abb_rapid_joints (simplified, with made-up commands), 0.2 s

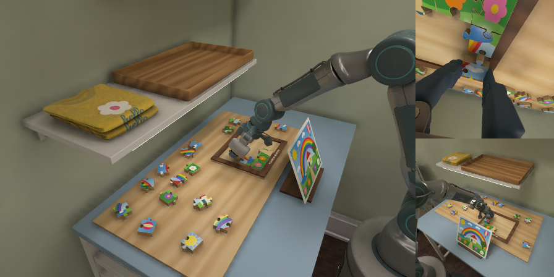R joints -3 21 112 16 20 -26, 630 60 63, 46 12 -88, -26 96 -1, 44. Torso joints 18. Base. Camera 80 747 694, 60 -59 -54, -71 -71 -1
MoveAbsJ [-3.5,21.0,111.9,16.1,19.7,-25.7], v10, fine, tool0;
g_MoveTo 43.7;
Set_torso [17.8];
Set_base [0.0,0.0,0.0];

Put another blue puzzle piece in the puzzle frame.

MoveAbsJ [-3.5,21.2,111.9,16.3,19.4,-25.9], v10, fine, tool0;
g_MoveTo 34.3;
Set_base [0.0,-0.1,0.0];
